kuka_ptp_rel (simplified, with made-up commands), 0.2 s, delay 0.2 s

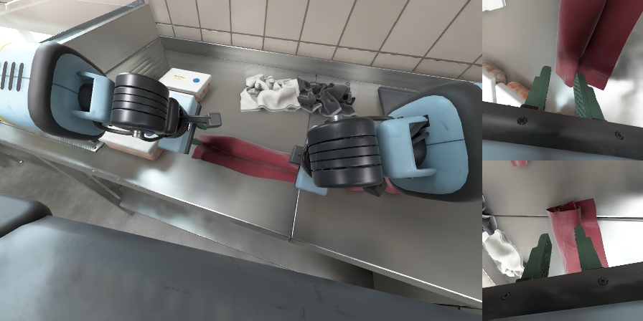R joints 129 27 -99 130 62 -92 21, 452 -85 57, 55 -5 -84, -83 10 -55, 31. L joints 131 52 -104 133 -122 75 -9, 490 187 58, 56 -6 -83, -82 10 -56, 31. Torso joints 381. Base. Head 12 54. Camera 194 15 393, 57 12 -81, 20 -98 0

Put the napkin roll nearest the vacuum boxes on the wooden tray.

R: PTP_REL {A1 -0.78, A2 0.36, A3 2.17, A4 -6.08, A5 7.89, A6 0.74, A7 -6.84}
L: PTP_REL {A1 0.06, A2 -2.70, A3 1.22, A4 -7.44, A5 9.87, A6 2.15, A7 -6.59}
L: GRIP(35.3)
